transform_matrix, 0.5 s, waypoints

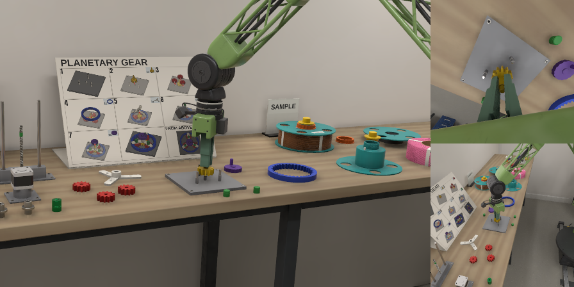R 904 -65 41, 0 0 -100, 17 -98 0, 10. Base. Camera 183 1369 521, 42 -87 -25, -89 -45 6
matrix: 0.985 0.173 0.001 0.904 0.173 -0.985 0.002 -0.065 0.002 -0.001 -1.000 0.041; gripper: 0.010
base: 0.000 0.000 0.000

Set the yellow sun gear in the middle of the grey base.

matrix: 0.986 0.168 0.002 0.904 0.168 -0.986 0.001 -0.065 0.002 0.000 -1.000 0.031; gripper: 0.001
base: 0.000 0.000 0.001
